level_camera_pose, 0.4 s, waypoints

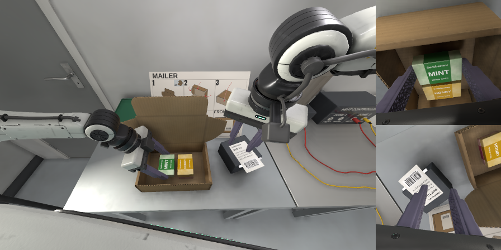R 152 307 198, 7 99 12, -88 0 48, 40. L -87 457 200, 44 90 2, -4 0 100, 81. Base. Head 9 49. Camera 1369, 0 75 66, 100 0 0
R538577300507599512412500548040 L478614300544590502496500600081 B500500500 E500500

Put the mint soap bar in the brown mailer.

L478621300544590502496500600073 E498499
